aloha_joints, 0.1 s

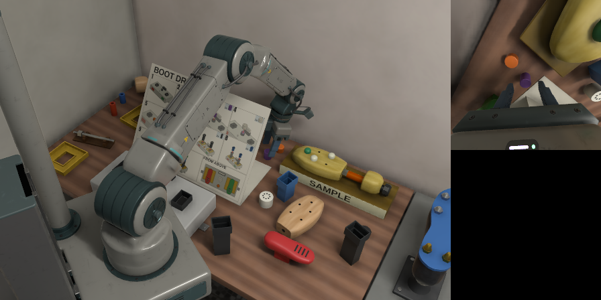R joints -29 63 -8 73 19 55 29, 585 271 48, -20 6 -98, -29 -96 0, 52. Torso joints 604. Base. Camera -78 -620 1059, 36 64 -68, 87 -49 1
[-0.507, 1.104, -0.141, 1.277, 0.325, 0.953, 0.510, 0.47, 0.604, 0.000, 0.000, 0.000]

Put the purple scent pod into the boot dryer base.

[-0.505, 1.126, -0.137, 1.271, 0.327, 0.934, 0.507, 0.47, 0.604, 0.000, 0.000, 0.000]
